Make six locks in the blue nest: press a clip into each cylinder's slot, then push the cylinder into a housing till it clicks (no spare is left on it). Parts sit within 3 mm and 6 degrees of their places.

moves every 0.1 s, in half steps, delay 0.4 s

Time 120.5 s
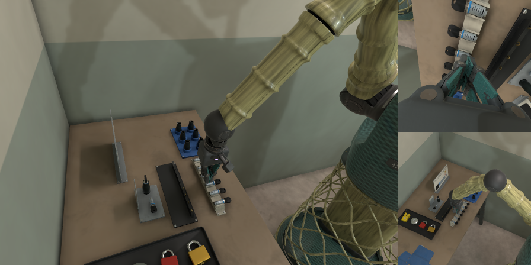C538 R520655390495599513406500465000e595501392

R500500500
R500502500
R499502499
R499502499
R503502500
hold
R503504500
hold
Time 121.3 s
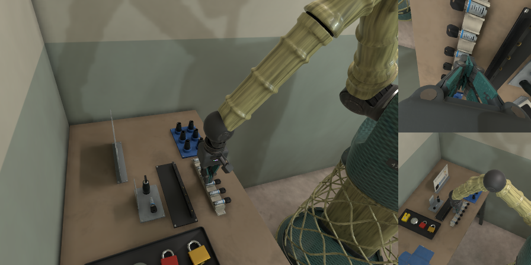C538 R520656390495599513406500465000e594502391

R501502499
hold
R500502500
hold
R500502503
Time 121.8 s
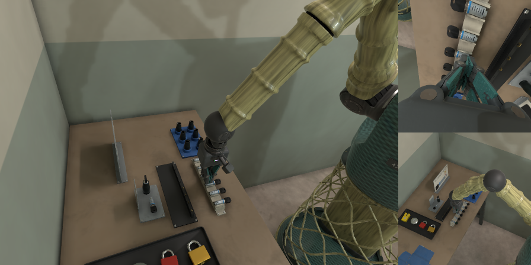C538 R520656390495599513406500465000e594502392

hold
R500504503
hold
hold
R500502500
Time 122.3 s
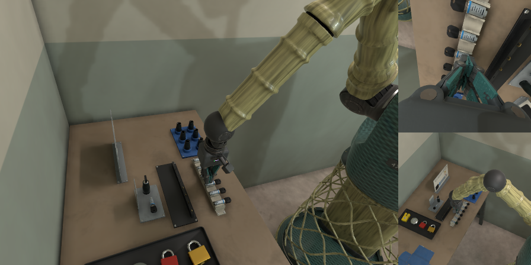C538 R520656390495599513406500465000e594502392

hold
hold
hold
hold
hold
R500502503
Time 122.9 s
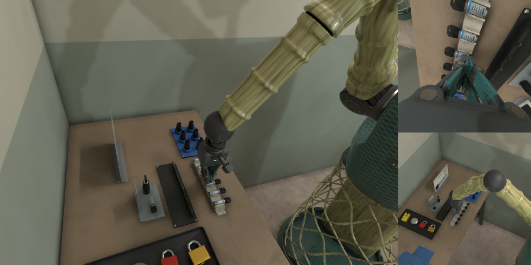C538 R520656390495599513406500465000e594502392

hold
hold
hold
R500500497
hold
R500502497
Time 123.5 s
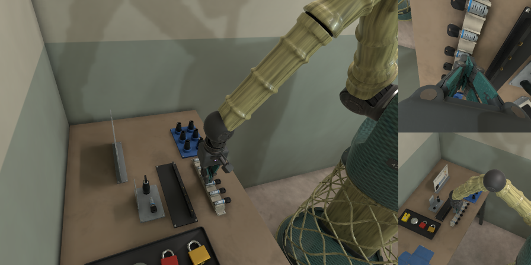C538 R520656390495599513406500465000e594502392

R501502499
hold
R501502501
hold
R500500500
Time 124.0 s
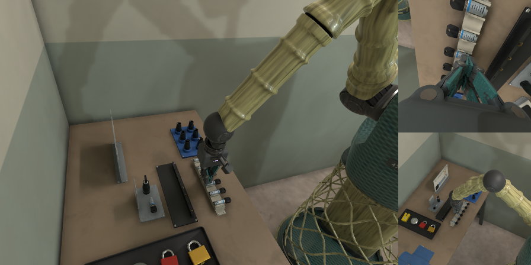C538 R520656390495599513406500465000e594502391

hold
hold
R500496500
R499494499
hold
R500498500
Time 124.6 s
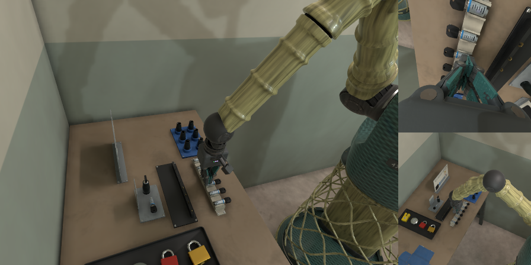C538 R520657390495599513406500465000e594503391

hold
hold
R500500500500500500510
hold
hold
R500494500
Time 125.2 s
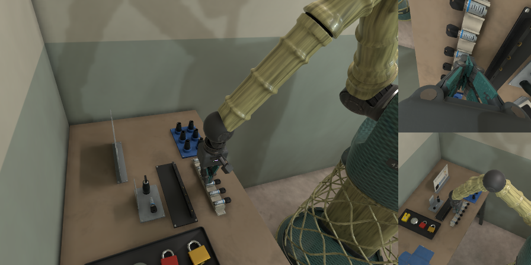C538 R520656390495599513406500465000e594502391

R501490499
R499488499500500500492
R496494498
R490498498
R487500498
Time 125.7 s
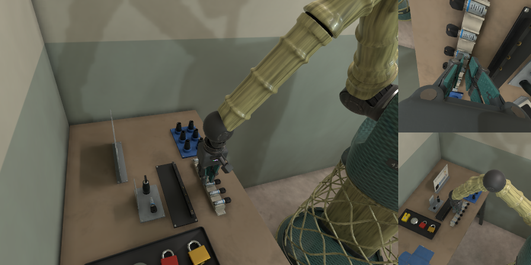C538 R520655390495599513406500465016e594502391

R490502498
R497506500
R500510500
R501510499
R501508499
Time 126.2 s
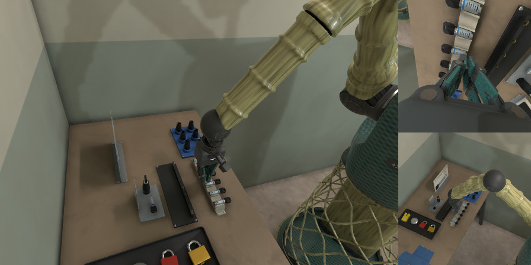C538 R517654390496599513406500465006e594502392

hold
hold
hold
R497484500
R489470497
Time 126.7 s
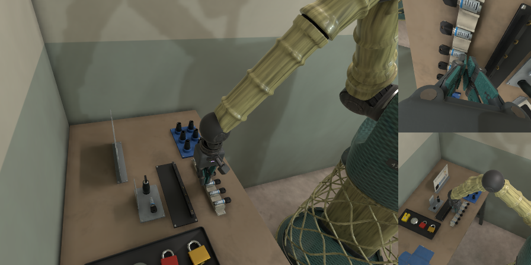C538 R517657389496599513406500465006e592503391

R465474491
R441488483
R432500481
R440502484
R458500489
R472500493
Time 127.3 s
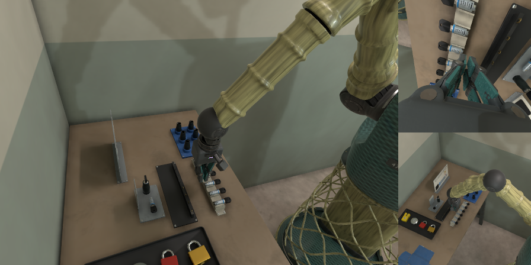C538 R514652389495599513406500465006e593503392

R485500495
hold
hold
hold
hold
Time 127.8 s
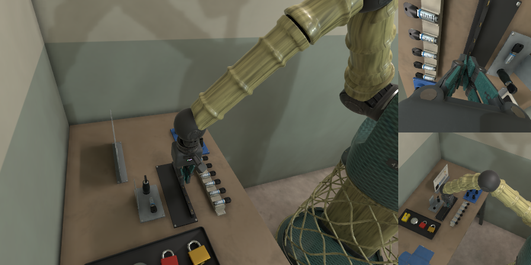C538 R500652385496599513406501465006e586509390

R502514496500500500505
R503526494
R503526494
R501518499
R500510500
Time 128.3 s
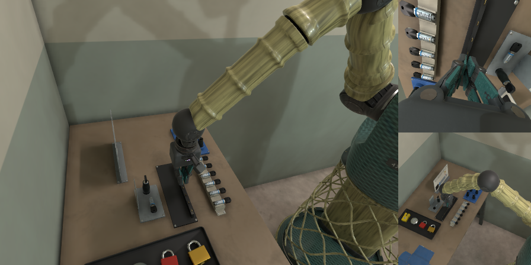C538 R499652385496599513406500465006e586509390

R500504500
hold
hold
hold
hold
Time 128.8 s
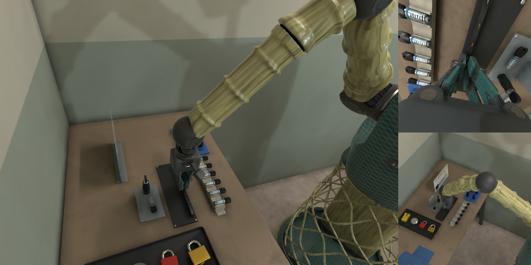C538 R500658384496599513406501465008e583512389

hold
R500500500500500500489
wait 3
R501498499
R501494499
R504482499
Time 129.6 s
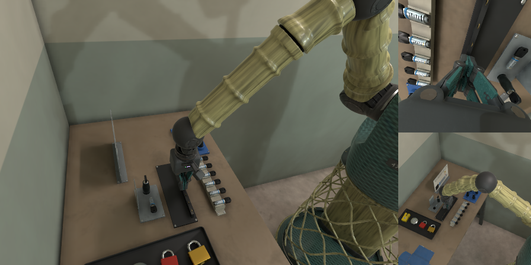C538 R499658384496599513406500465001e583513389

R511466498
R534464496e535466506
R567476493e548462500
R584488492e556464490
R584492489501502501500e556468487
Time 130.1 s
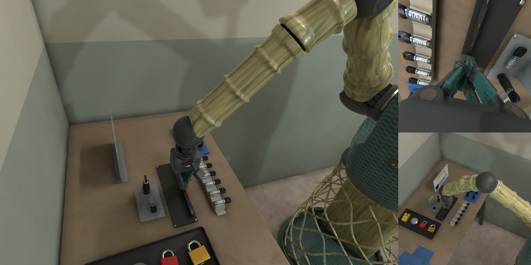C538 R500656384496599513406500465000e584512389

R570496491e546476491
R551498494e532484493
R529498496e516490497
Re504496499
R503500500
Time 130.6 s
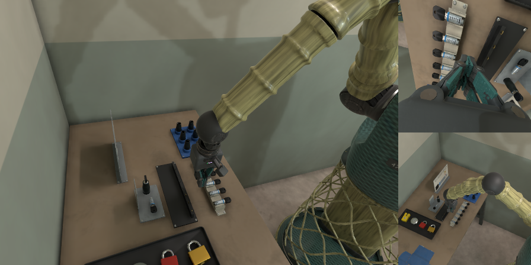C538 R516651382494599513406499466000e597502388

hold
R500500500
hold
hold
R499510499
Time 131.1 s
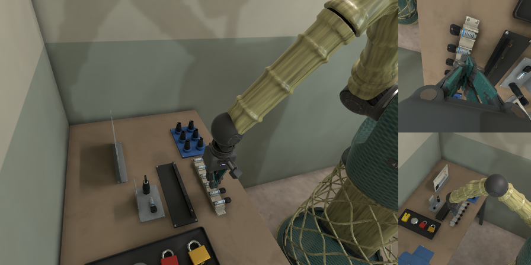C538 R524650381495599513406500466000e602500387

R499520499
R500522500
R500518500
R501510499
R501504499
hold
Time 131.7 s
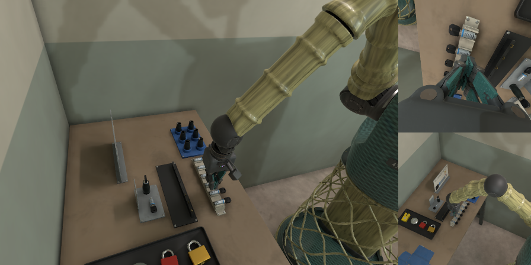C538 R523653381495599513406500466000e600501386

hold
hold
R500500500
R501502501
R501504501
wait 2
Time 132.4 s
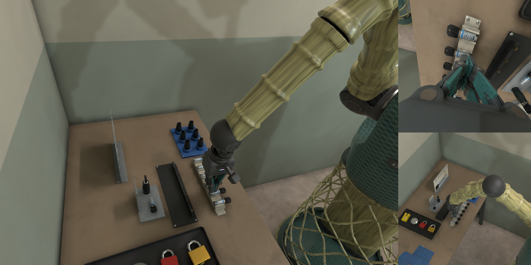C538 R523655381495599513406500466000e599503385

hold
R500502500
R499502499
hold
R501502499
hold
